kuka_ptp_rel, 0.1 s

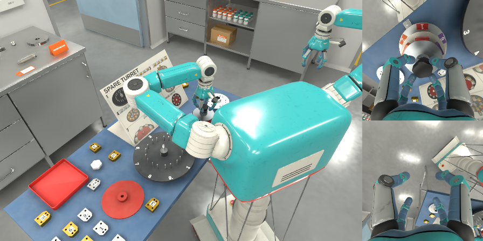R joints 27 138 -11 122 -42 81 111, 278 -410 269, 0 0 -100, 0 100 0, 71, tips 0 -42 123, 42 0 123, 0 42 123, -42 0 123. L joints 87 46 -63 123 -82 95 -130, 339 110 138, 1 -1 -100, -70 71 -1, 42, tips 0 26 123, 28 0 123, 0 -29 123, -28 0 123. Torso joints 408. Base. Camera -421 544 908, 66 -28 -70, -40 -91 -2

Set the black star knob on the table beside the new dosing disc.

R: GRIP(70.5)
L: GRIP(34.3)
L: SET_index({index_x -1.7, index_y 0.0, index_z 0.0})
L: SET_middle({middle_x 0.0, middle_y 1.5, middle_z 0.5})
L: SET_ring({ring_x 1.9, ring_y 0.0, ring_z -0.4})
